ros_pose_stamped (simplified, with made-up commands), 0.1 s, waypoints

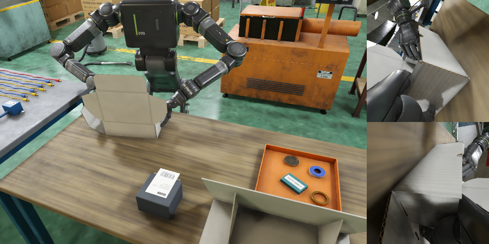R 492 -117 23, 70 -2 -72, 2 100 0, 0, tips 16 41 123, 21 54 125, 4 51 125, -12 49 121, -27 49 109. L 487 106 28, 44 -21 -88, 4 98 -21, 12, tips 14 -36 122, 20 -62 124, 4 -64 124, -12 -64 121, -28 -66 109. Base. Camera 1490 362 778, -80 -11 -59, -11 99 -4
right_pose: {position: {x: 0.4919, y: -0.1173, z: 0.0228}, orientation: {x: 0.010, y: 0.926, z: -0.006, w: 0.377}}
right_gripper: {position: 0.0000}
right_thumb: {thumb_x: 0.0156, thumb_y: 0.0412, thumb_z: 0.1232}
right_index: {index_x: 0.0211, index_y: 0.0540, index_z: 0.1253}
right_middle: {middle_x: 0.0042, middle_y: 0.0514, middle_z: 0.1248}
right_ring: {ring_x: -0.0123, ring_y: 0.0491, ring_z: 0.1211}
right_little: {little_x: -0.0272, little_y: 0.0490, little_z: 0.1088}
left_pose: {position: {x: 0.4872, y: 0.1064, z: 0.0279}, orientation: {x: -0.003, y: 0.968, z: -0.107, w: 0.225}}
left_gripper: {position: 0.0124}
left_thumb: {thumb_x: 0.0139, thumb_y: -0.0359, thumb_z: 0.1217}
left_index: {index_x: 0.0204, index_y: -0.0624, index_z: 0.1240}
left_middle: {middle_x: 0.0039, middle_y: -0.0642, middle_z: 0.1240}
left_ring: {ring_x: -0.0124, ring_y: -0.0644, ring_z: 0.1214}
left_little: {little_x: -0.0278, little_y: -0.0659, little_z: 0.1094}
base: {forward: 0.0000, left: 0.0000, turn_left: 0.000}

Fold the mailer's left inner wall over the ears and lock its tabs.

right_pose: {position: {x: 0.4921, y: -0.1169, z: 0.0220}, orientation: {x: 0.010, y: 0.927, z: -0.005, w: 0.376}}
right_thumb: {thumb_x: 0.0195, thumb_y: 0.0674, thumb_z: 0.1106}
right_index: {index_x: 0.0189, index_y: 0.0289, index_z: 0.1112}
right_middle: {middle_x: 0.0047, middle_y: 0.0442, middle_z: 0.1213}
right_ring: {ring_x: -0.0117, ring_y: 0.0477, ring_z: 0.1200}
right_little: {little_x: -0.0277, little_y: 0.0487, little_z: 0.1087}
left_pose: {position: {x: 0.4875, y: 0.1062, z: 0.0187}, orientation: {x: -0.002, y: 0.971, z: -0.105, w: 0.217}}
left_gripper: {position: 0.0000}
left_thumb: {thumb_x: 0.0179, thumb_y: -0.0499, thumb_z: 0.1167}
left_index: {index_x: 0.0204, index_y: -0.0524, index_z: 0.1210}
left_middle: {middle_x: 0.0039, middle_y: -0.0592, middle_z: 0.1220}
left_ring: {ring_x: -0.0124, ring_y: -0.0594, ring_z: 0.1204}
left_little: {little_x: -0.0277, little_y: -0.0642, little_z: 0.1094}
base: {forward: 0.0000, left: 0.0001, turn_left: 0.000}
